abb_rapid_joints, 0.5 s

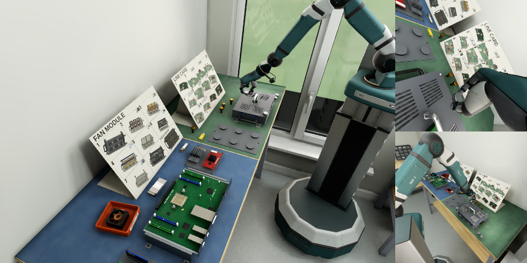R joints 68 43 109 -10 -21, 277 -533 119, -18 -14 -97, 63 -78 -1, 10, tips 15 29 124, 15 64 125, 7 45 64. Torso joints 805. Base. Camera 1377 136 832, -57 -54 -62, -69 73 0
MoveAbsJ [68.0,42.6,109.0,-10.2,-21.5], vmax, fine, tool0;
g_MoveTo 10.0;
Set_thumb [15.5,29.4,124.1];
Set_index [15.3,63.9,125.4];
Set_middle [6.9,44.9,63.5];
Set_torso [804.5];
Set_base [0.0,0.0,0.0];

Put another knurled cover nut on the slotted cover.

MoveAbsJ [61.2,51.9,97.9,-8.7,-21.3], vmax, fine, tool0;
g_MoveTo 0.0;
Set_thumb [16.3,40.8,121.3];
Set_index [17.3,52.8,122.5];
Set_middle [6.9,44.4,63.8];
Set_base [0.1,0.0,0.0];
